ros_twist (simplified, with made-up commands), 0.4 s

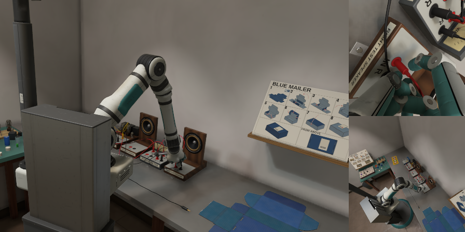R 602 -164 78, 62 5 -78, 69 -51 52, 27, tips 0 24 110, 18 -8 143, -16 -19 81, -9 14 143, -15 -5 146. Base. Camera -720 -542 787, 91 29 -30, 33 -94 9

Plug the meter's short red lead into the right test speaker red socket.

twist: {linear: {x: -0.076, y: 0.011, z: 0.042}, angular: {x: 0.22, y: 0.07, z: -0.21}}
gripper: {position: 0.028}
thumb: {thumb_x: 0.000, thumb_y: 0.000, thumb_z: 0.000}
index: {index_x: -0.008, index_y: 0.006, index_z: 0.003}
middle: {middle_x: 0.000, middle_y: 0.000, middle_z: 0.000}
ring: {ring_x: 0.004, ring_y: -0.003, ring_z: 0.005}
little: {little_x: 0.000, little_y: 0.000, little_z: 0.000}
cmd_vel: {linear: {x: 0.000, y: 0.000}, angular: {z: 0.000}}
